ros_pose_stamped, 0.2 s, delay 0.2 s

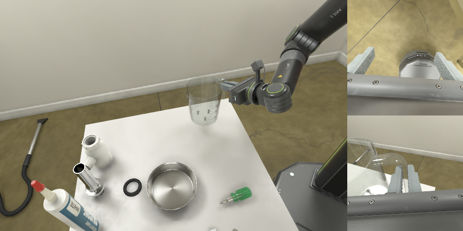R 168 -549 148, -32 -88 -34, -94 35 -3, 9. L 641 234 108, 0 0 -100, 0 -100 0, 110. Camera 734 -317 640, -52 -45 -73, -57 81 -9
right_pose: {position: {x: 0.1680, y: -0.5487, z: 0.1477}, orientation: {x: 0.460, y: -0.678, z: 0.337, w: 0.463}}
right_gripper: {position: 0.0092}
left_pose: {position: {x: 0.6411, y: 0.2337, z: 0.1079}, orientation: {x: -1.000, y: 0.000, z: 0.001, w: 0.001}}
left_gripper: {position: 0.1100}

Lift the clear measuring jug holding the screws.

right_pose: {position: {x: 0.1766, y: -0.5687, z: 0.1745}, orientation: {x: 0.548, y: -0.605, z: 0.333, w: 0.473}}
right_gripper: {position: 0.0000}
left_pose: {position: {x: 0.6410, y: 0.2338, z: 0.1080}, orientation: {x: -1.000, y: 0.000, z: 0.000, w: 0.000}}
